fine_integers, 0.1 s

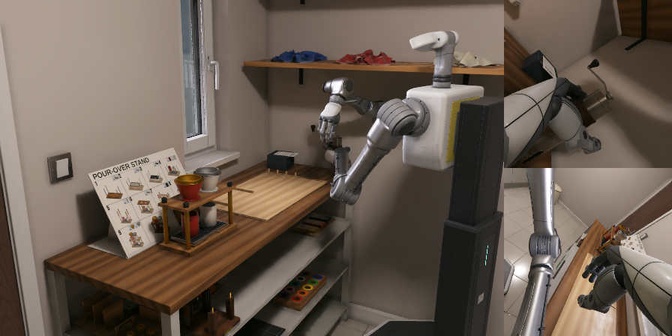R 474 112 1124, 13 0 -99, -22 98 -3, 34, tips 14 25 134, 26 76 136, 7 76 135, -11 43 71. L 670 -222 1000, 27 -95 15, -96 -28 -8, 75, tips 11 -6 134, 25 -96 135, 7 -97 135, -11 -98 131. Base. Camera -777 1705 1564, 71 -65 -27, -68 -73 -1
47434,11230,112431,-3298,29930,-220,3427,1442,2530,13406,2597,7566,13580,665,7588,13548,-1085,4336,7128,66976,-22218,99989,12514,-10269,15483,7492,1123,-561,13384,2481,-9645,13528,660,-9701,13530,-1123,-9750,13130,0,0,0

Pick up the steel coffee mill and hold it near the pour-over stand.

47444,11217,112428,-3297,29930,-218,3429,1446,2456,13404,2594,7593,13579,645,7590,13545,-1084,4326,7114,67368,-23747,99945,12567,-10257,15485,7547,1121,-516,13373,2478,-9585,13594,634,-9757,13531,-1128,-9731,13131,-2,17,-2
